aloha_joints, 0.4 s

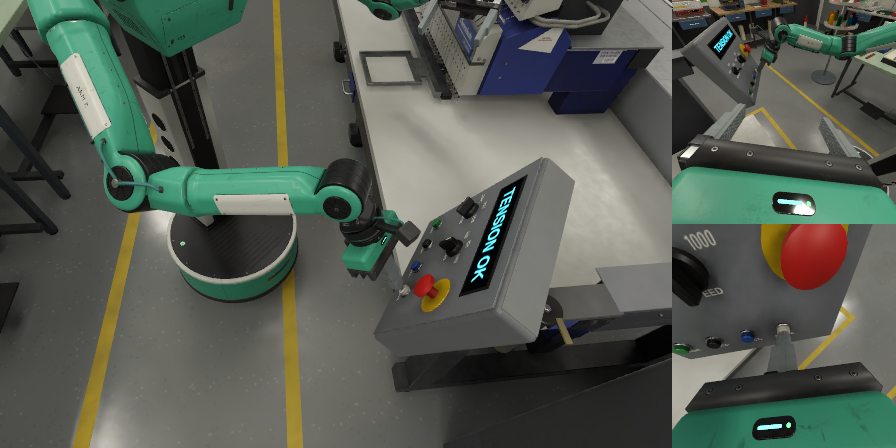R joints 57 21 -38 69 -145 76 17, 840 -215 1127, 55 9 -83, 16 -99 0, 0. L joints 49 39 -19 93 -75 84 -54, 643 217 1323, 14 -90 -41, -98 -8 -16, 110. Torso joints 828. Camera 922 -536 1728, -32 48 -82, 78 62 6
[0.859, 0.676, -0.327, 1.620, -1.301, 1.469, -0.944, 1.00, 0.996, 0.359, -0.669, 1.212, -2.523, 1.335, 0.296, 0.00, 0.828]

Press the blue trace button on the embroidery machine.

[0.858, 0.677, -0.326, 1.624, -1.300, 1.468, -0.942, 1.00, 0.975, 0.347, -0.692, 1.319, -2.556, 1.395, 0.385, 0.00, 0.828]
